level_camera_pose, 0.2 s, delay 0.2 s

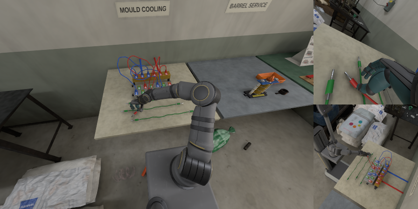R -157 623 451, -9 100 -5, -87 -5 49, 21, tips 13 22 105, 20 56 105, 5 56 105. Base. Head -9 52. Camera 674, 0 78 62, 100 0 0
R461656363491600495413495549021t500500500i500500500m500500500 B500500500 E500500

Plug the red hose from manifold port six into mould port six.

R461658363492600495413495548022i500501500
